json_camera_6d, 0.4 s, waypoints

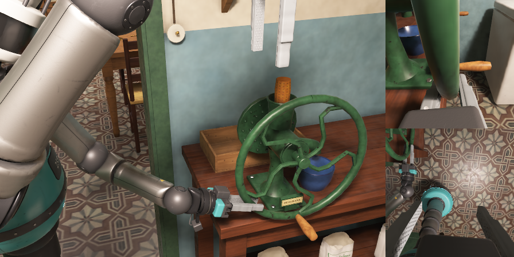R 117 -120 569, 3 89 46, 25 44 -86, 80. L 172 205 1010, 92 12 38, 31 40 -86, 22. Camera 743, -3 -89 -46
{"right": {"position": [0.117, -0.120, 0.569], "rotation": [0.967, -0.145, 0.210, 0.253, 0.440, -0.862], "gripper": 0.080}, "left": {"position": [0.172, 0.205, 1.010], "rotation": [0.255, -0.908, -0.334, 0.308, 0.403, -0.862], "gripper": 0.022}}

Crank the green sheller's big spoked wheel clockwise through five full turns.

{"right": {"position": [0.114, -0.120, 0.568], "rotation": [0.967, -0.148, 0.209, 0.253, 0.440, -0.862], "gripper": 0.080}, "left": {"position": [0.139, 0.131, 0.960], "rotation": [0.361, -0.877, -0.317, 0.305, 0.432, -0.849], "gripper": 0.000}}
